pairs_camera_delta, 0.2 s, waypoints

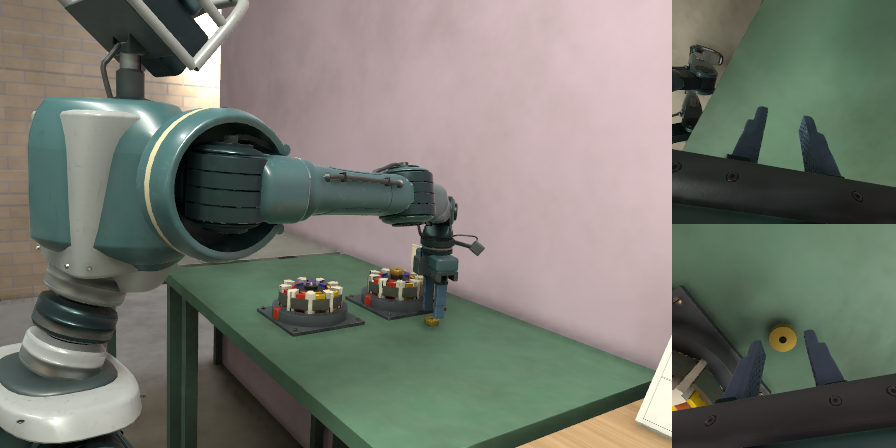R 205 178 1160, -3 99 16, 26 17 -95, 42. L -262 29 1347, -5 99 15, 57 -10 81, 35. Base. Camera 1206, 5 -99 -16

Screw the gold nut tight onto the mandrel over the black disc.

R: position x=-2 y=+21 z=+5 rotation rx=+0.0 ry=-0.1 rz=+0.0 | L: position x=+0 y=+0 z=+0 | base forward=+0 left=+0 turn_left=+0.0
